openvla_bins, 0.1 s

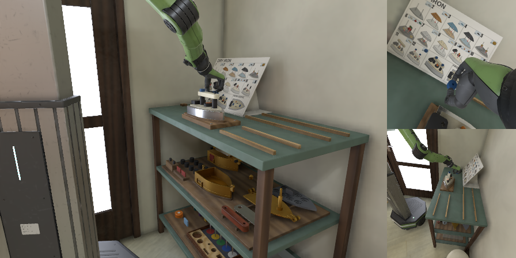R 100 -162 1187, 7 88 46, 83 -31 47, 10, tips 17 29 107, 18 63 108, 6 45 63, -10 43 56. Base. Camera 1050, -1 -97 -26

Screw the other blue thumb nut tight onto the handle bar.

128 128 128 128 128 128 0 128 128 128 128 128 128 128 128 128 128 128 128 128 128 121
